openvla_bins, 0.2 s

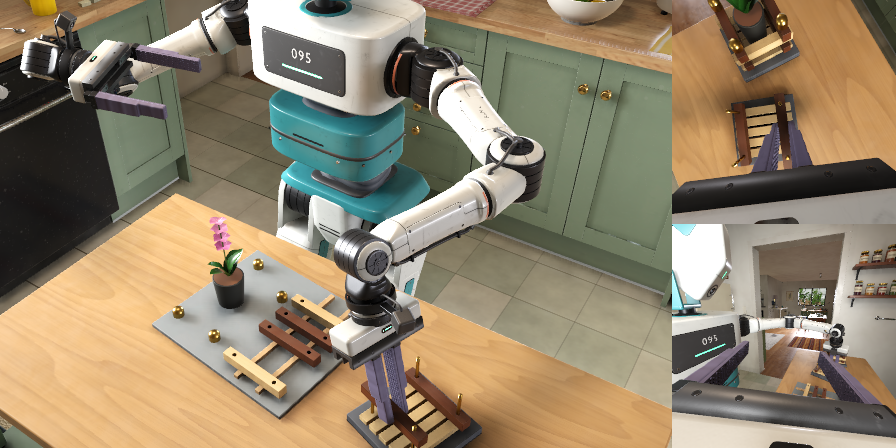R -269 -232 1228, 96 22 -18, -28 69 -67, 128. L 84 272 1069, 19 89 41, -79 38 -47, 17. Base. Camera 952, -1 -79 -61

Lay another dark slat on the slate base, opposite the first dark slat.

128 128 128 128 128 128 255 128 131 130 128 128 128 0 128 128 128
